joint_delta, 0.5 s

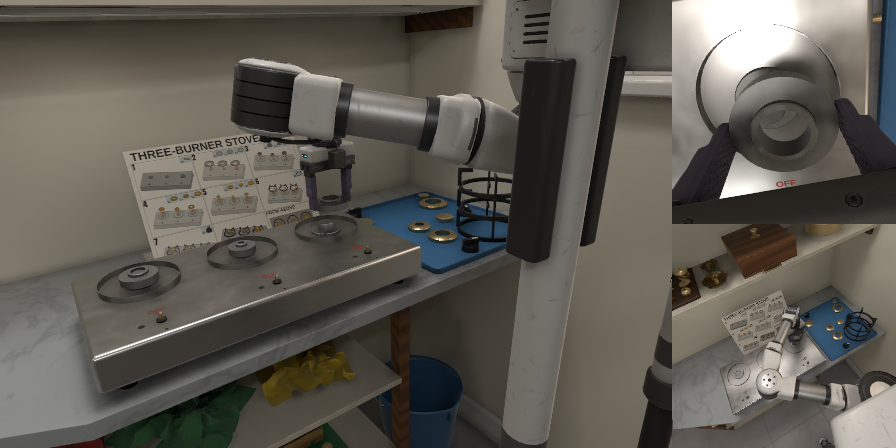R joints -64 102 92 108 79 85 -52, 707 80 967, -1 0 -100, 14 -99 0, 77. Torso joints 663. Base. Camera -146 518 1269, 83 -44 -35, -48 -87 -6

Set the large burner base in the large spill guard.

R482482522507530483557490 B500500500
